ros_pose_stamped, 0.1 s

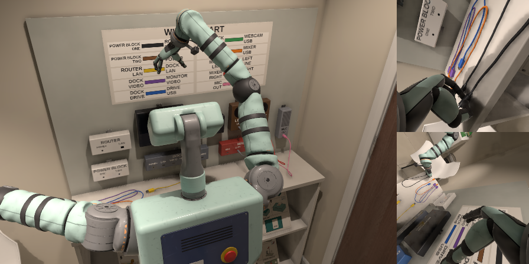R 534 -81 606, 44 -29 -85, 27 94 -19, 81, tips 13 -10 103, 18 89 104, 3 90 105. L 433 325 5, 0 36 -93, -100 1 0, 0, tips 16 -30 90, 16 -46 91, 5 -38 52. Base. Camera -501 201 921, 82 -31 -48, -35 -94 1
right_pose: {position: {x: 0.5344, y: -0.0806, z: 0.6058}, orientation: {x: 0.110, y: 0.955, z: -0.126, w: 0.246}}
right_gripper: {position: 0.0806}
right_thumb: {thumb_x: 0.0126, thumb_y: -0.0104, thumb_z: 0.1033}
right_index: {index_x: 0.0178, index_y: 0.0890, index_z: 0.1043}
right_middle: {middle_x: 0.0034, middle_y: 0.0896, middle_z: 0.1053}
left_pose: {position: {x: 0.4329, y: 0.3245, z: 0.0053}, orientation: {x: -0.693, y: 0.698, z: 0.129, w: 0.129}}
left_gripper: {position: 0.0000}
left_thumb: {thumb_x: 0.0155, thumb_y: -0.0296, thumb_z: 0.0900}
left_index: {index_x: 0.0161, index_y: -0.0459, index_z: 0.0907}
left_middle: {middle_x: 0.0052, middle_y: -0.0380, middle_z: 0.0523}
base: {forward: 0.0000, left: 0.0000, turn_left: 0.000}

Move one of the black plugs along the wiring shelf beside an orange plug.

right_pose: {position: {x: 0.5343, y: -0.0807, z: 0.6058}, orientation: {x: 0.110, y: 0.955, z: -0.125, w: 0.246}}
right_thumb: {thumb_x: 0.0126, thumb_y: -0.0103, thumb_z: 0.1033}
left_pose: {position: {x: 0.4326, y: 0.3269, z: -0.0004}, orientation: {x: -0.693, y: 0.698, z: 0.129, w: 0.129}}
left_gripper: {position: 0.0003}
left_thumb: {thumb_x: 0.0165, thumb_y: -0.0356, thumb_z: 0.0880}
left_index: {index_x: 0.0171, index_y: -0.0389, index_z: 0.0857}
left_middle: {middle_x: 0.0052, middle_y: -0.0373, middle_z: 0.0530}
base: {forward: 0.0000, left: 0.0001, turn_left: 0.000}
